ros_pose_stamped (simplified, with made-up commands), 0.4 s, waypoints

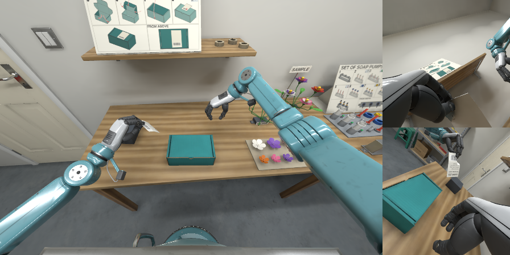R 604 -120 155, 1 0 -100, 3 100 0, 30, tips 15 24 125, 21 69 125, 4 69 126. L 485 197 229, 80 -39 -46, -41 20 -89, 0, tips 18 -44 122, 22 -51 125, 7 -46 123. Base. Head 0 48. Camera 146 1 586, 67 0 -74, 0 -100 0
right_pose: {position: {x: 0.6040, y: -0.1196, z: 0.1547}, orientation: {x: 0.014, y: 1.000, z: 0.002, w: 0.005}}
right_gripper: {position: 0.0304}
right_thumb: {thumb_x: 0.0151, thumb_y: 0.0240, thumb_z: 0.1245}
right_index: {index_x: 0.0214, index_y: 0.0694, index_z: 0.1252}
right_middle: {middle_x: 0.0038, middle_y: 0.0694, middle_z: 0.1255}
left_pose: {position: {x: 0.4847, y: 0.1967, z: 0.2295}, orientation: {x: -0.453, y: 0.724, z: -0.442, w: 0.274}}
left_gripper: {position: 0.0000}
left_thumb: {thumb_x: 0.0176, thumb_y: -0.0438, thumb_z: 0.1218}
left_index: {index_x: 0.0218, index_y: -0.0509, index_z: 0.1248}
left_middle: {middle_x: 0.0070, middle_y: -0.0458, middle_z: 0.1232}
base: {forward: 0.0000, left: 0.0000, turn_left: 0.000}
head: {pan: 0.001, tilt: 0.836}

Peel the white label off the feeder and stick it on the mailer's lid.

right_pose: {position: {x: 0.6069, y: -0.1197, z: 0.1539}, orientation: {x: 0.015, y: 1.000, z: -0.001, w: 0.009}}
right_gripper: {position: 0.0305}
right_thumb: {thumb_x: 0.0153, thumb_y: 0.0240, thumb_z: 0.1246}
right_index: {index_x: 0.0211, index_y: 0.0693, index_z: 0.1259}
right_middle: {middle_x: 0.0043, middle_y: 0.0693, middle_z: 0.1255}
left_pose: {position: {x: 0.4729, y: 0.0507, z: 0.2277}, orientation: {x: -0.460, y: 0.723, z: -0.437, w: 0.275}}
left_thumb: {thumb_x: 0.0187, thumb_y: -0.0729, thumb_z: 0.1047}
left_index: {index_x: 0.0179, index_y: -0.0241, index_z: 0.1088}
left_middle: {middle_x: 0.0053, middle_y: -0.0391, middle_z: 0.1190}
head: {pan: 0.000, tilt: 0.833}
